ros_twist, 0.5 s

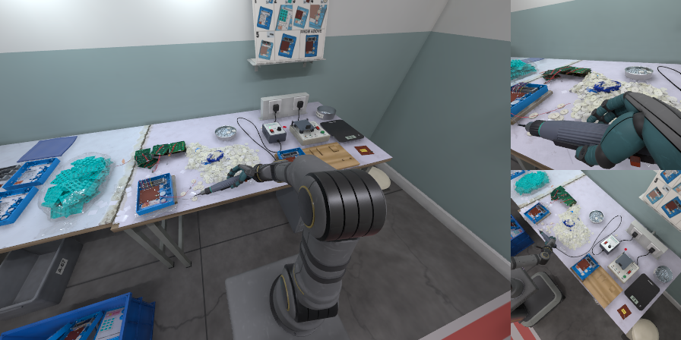R 461 95 74, 0 74 -67, 100 2 2, 30, tips 12 16 104, 21 59 105, 5 59 105. Base. Head -17 45. Camera 17 135 574, 68 -21 -71, -29 -96 0

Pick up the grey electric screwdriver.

twist: {linear: {x: 0.013, y: -0.003, z: 0.108}, angular: {x: -0.72, y: -0.27, z: 0.27}}
gripper: {position: 0.015}
thumb: {thumb_x: 0.003, thumb_y: 0.000, thumb_z: 0.000}
index: {index_x: -0.002, index_y: -0.001, index_z: 0.000}
middle: {middle_x: 0.000, middle_y: 0.000, middle_z: 0.000}
cmd_vel: {linear: {x: 0.000, y: 0.000}, angular: {z: 0.000}}
head: {pan: 0.00, tilt: 0.00}
